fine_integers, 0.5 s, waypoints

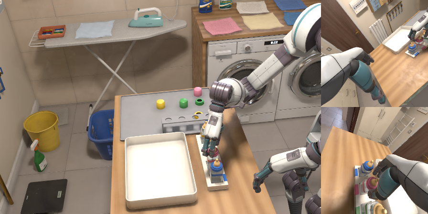R 589 -89 135, 0 -3 -100, 78 63 -1, 58, tips 21 19 153, 30 97 155, 6 97 154. L 599 353 353, 1 0 -100, -87 50 0, 119, tips 21 14 152, 30 -130 154, 6 -130 154. Base. Camera 1194 942 1268, -27 -75 -60, -92 38 -6
58907,-8915,13501,13545,28212,-347,5789,2099,1901,15332,3011,9712,15477,614,9748,15428,59888,35275,35264,-15702,27115,2,11900,2140,1354,15193,2991,-12961,15360,579,-13012,15448,0,0,0

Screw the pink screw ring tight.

58810,-8950,13458,-3532,31193,-214,5815,2101,1875,15331,3012,9769,15479,616,9682,15423,59931,35342,35194,-15707,27124,9,11900,2137,1351,15194,2994,-12958,15361,579,-13009,15449,5,19,1
